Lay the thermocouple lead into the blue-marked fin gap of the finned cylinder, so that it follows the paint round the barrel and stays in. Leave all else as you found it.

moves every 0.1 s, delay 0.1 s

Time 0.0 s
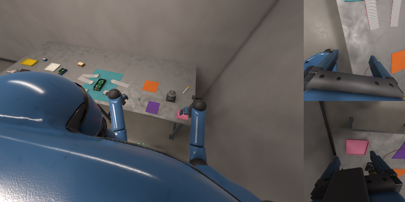C559 R576685333503597523400503500094e564651243 L445685355494596529557479580094e464654264

hold
R496498502501496499500 L498499499
R490495507502489497495 L495497498501498500500
R482491512503479494500 L491495497502497500500
R474486518505469491491 L487493495502496500500
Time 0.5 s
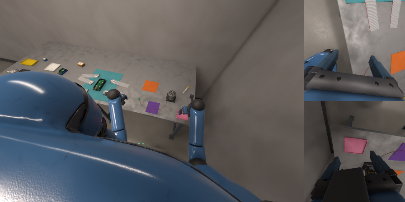C559 R571683336503596526402508482094e563651244 L443684355493595530555478581094e464654263

R469484521506465490500 L484491494502494501500
R468483521506464489487 L483491494502494501500
R467483520507464488500 L484492494502495501500
R466483520507464488493 L485491493502495501500
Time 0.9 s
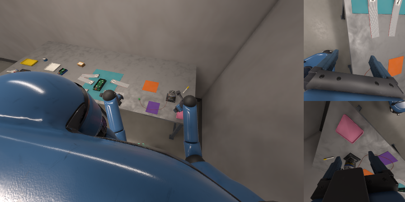C559 R557676345502593537429527435081e560649248 L436680352490594533548476584094e465654262

R466483519507465487500 L485491493502494501500
R466482519507465486496 L484491493502494501500
R465482518508466485500 L484491493502495501500
R464482517508466485497 L484491493503495501500
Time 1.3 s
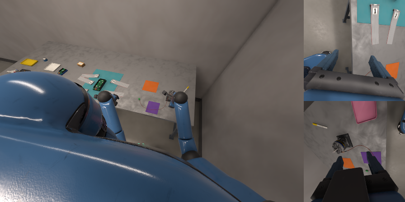C559 R541668353499588548479546414074e555647253 L429676349486593535541474587094e465654261

R464482517508466485500 L485492492502494501500
R464482517508467484496 L485492492502494501500
R463481516509467483500 L485491492502495501500
R462481516510467483496 L485491492502495501500
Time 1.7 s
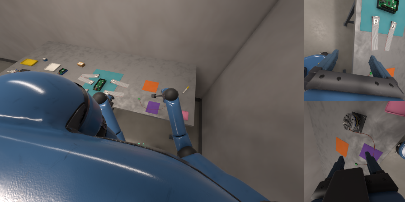C559 R525660361493582557536555425067e550645258 L422672345482591537534471589094e466654260

R461481515510468483500 L484491492502494502500
R461480514510469482496 L484491492502494502500
R462480513511470482500 L485491492502495501500
R461480512512470482497 L485491492502495501500
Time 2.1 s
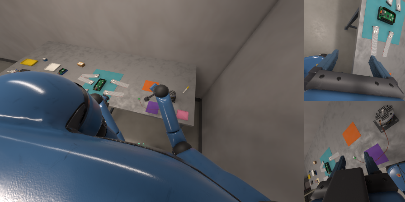C559 R508651367486575564579548461059e544641263 L415668341477590538527469591094e467654260

R460479511513470481500 L485491491502494502500
R460479511513471480496 L485491491502494502500
R460479510514471480500 L486491491502495502500
R460479509514472480500 L486491491502495502500
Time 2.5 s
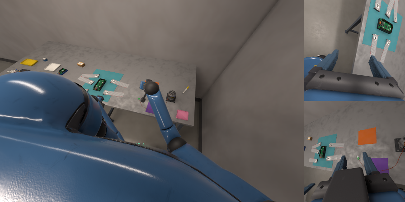C559 R490642372477567570597523510052e537637267 L409665337471588539520466592094e467654260

R466482507513476483500 L488492492501495501500
R475486505510483488500 L491494494501496501500
R486492503506491493500 L495497496
R495497501
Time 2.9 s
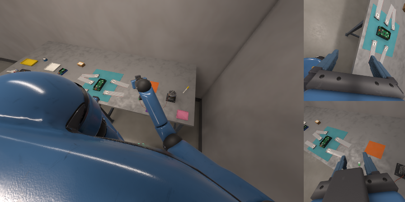C559 R478636375470562573593500538052e533633269 L405662335468587538515465592094e468654261

R500499499500499500500 L500499500
hold
hold
R500501500 L500502500
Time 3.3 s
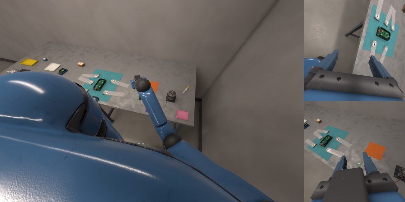C559 R478636374470562573592500538052e532633269 L404662335468587538515465592094e467654261

R500505500e500505500 L500505500e500505500
R500510500e500511500 L500510500e500511501
R500515500e500516500 L500515500e499517501
R500519500e500519500 L500519500e500519500
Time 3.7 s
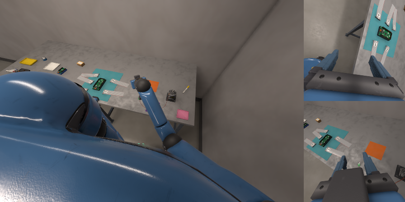C559 R478636375470562573592500538052e532634269 L404662335468587538515465592094e467654261

R500523500e501521499 L500523500e501520498
R500525500e501522498 L500526500e502520497
R500523500e501521499 L500523499e501520499
R500520500e500520500 L500519499e500520500
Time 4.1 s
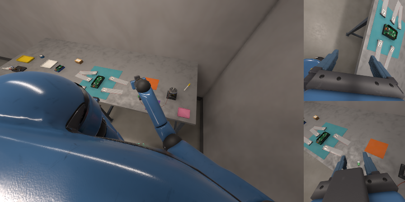C559 R478638375470562573592500538052e533634269 L404664335468587538515465592094e468654260

R500519500e500520500 L501518500e500520500
R500520500e500520500 L501520500e500520500
R500519500e500520500 L500519500e499520501
R500519499e500520500 L500519500e499520501
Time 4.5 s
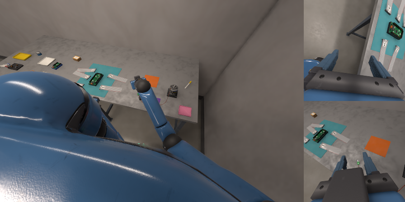C559 R478638375470562573592500538052e533634269 L405664335468587538515465592094e468654260

R500520499e500521499 L500520500e500520500
R500520500e500520500 L500520500e500520500
R500520500e500520500 L500520500e500520500
R500520500e500520500 L500520500e500520500
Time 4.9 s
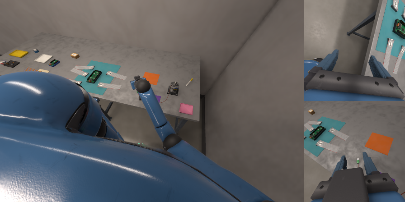C559 R478638375470562573592500538052e533634269 L405664335468587538515465592094e468654260

R500519500e500520500 L500518500e499520501
R500519500e500520500 L500519500e500520500
R500519500e500520500 L500520500e500520500
R500520500e500520500 L500520499e500520500
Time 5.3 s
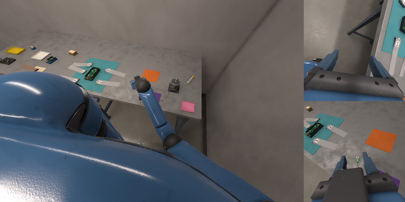C559 R478638375470562573592500538052e533634269 L405664335468587538515465592094e468654260

R500519500e500520500 L500518499e500520501
R500519500e500520500 L500519500e500520500
R500519500e500520500 L500520500e500520500
R500517500e500520500 L500518500e499520501
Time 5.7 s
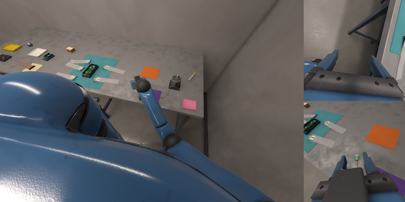C559 R478638375470562573592500538052e533634269 L405664335468587538515465592094e468654260

R500513499e499519501 L500513500e497520504
R500508499e499512501 L500507500e498513503
R500503500
hold
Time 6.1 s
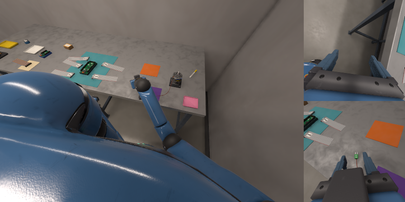C559 R478636374470562573592500538052e532633269 L405662335468587538515465592094e467654261

hold
hold
R500502501500500500483
R498509505497499498500
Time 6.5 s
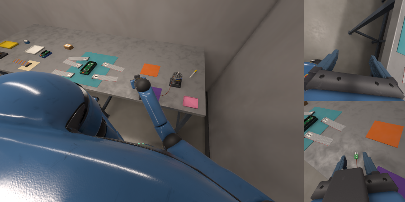C559 R478636375470562573592500538052e532633269 L405662335468587538515465592094e467654261

R497516509493498497500
R497520509492499497500
R497520507493499497500
R497517505495499498500
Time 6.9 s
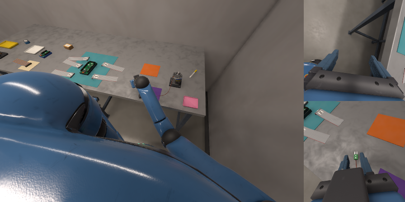C559 R476645378472570565592500540035e530629274 L405662335468587538515465592094e467654261

R498513504
R499509503
R500506502
R500503501
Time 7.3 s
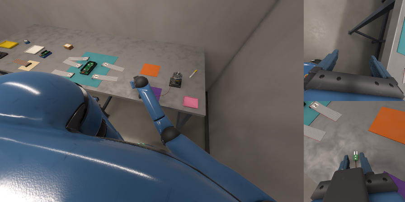C559 R475649380472572564591500541035e530628275 L405662335468587538515465592094e467654261

hold
hold
R500500499500500500465
hold
hold
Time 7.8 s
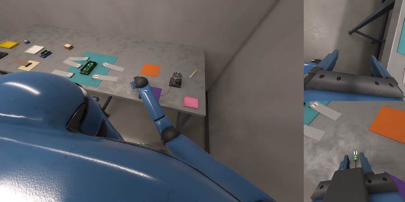C559 R476650380472572564591500541027e530628275 L405662335468587538515465592094e467654261

hold
hold
hold
hold
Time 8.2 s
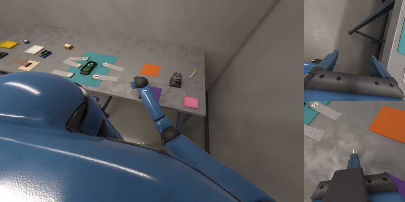C559 R476650380472572564591500541000e530628275 L405662335468587538515465592094e467654261

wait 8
R500500500500500500534
hold
hold
R500499500
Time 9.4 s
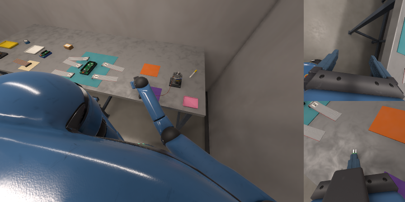C559 R475650380472572564591500541000e530628275 L405662335468587538515465592094e467654261

hold
hold
hold
hold
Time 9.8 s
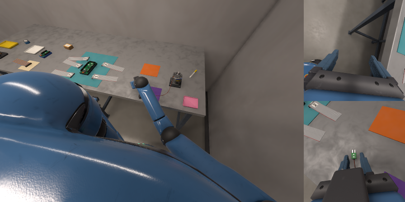C559 R475649380472572564591500541034e530628275 L405662335468587538515465592094e467654261

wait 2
R498501502501499500500
R497502505502498501500
R496501506502498501500
R496501506502498501500
R496502506502498501500
